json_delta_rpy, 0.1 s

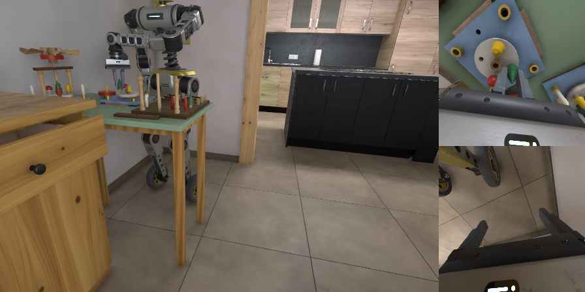R -143 -290 469, -7 5 -100, 6 -100 -5, 110. L 397 -2 874, 1 0 -100, 87 -50 0, 20. Base. Camera 1265 1021 1032, -83 -42 -36, -47 88 4

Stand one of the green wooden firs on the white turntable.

{"left": {"position": {"x": 0.4, "y": -0.2, "z": -0.2}, "grip": 0.28}}
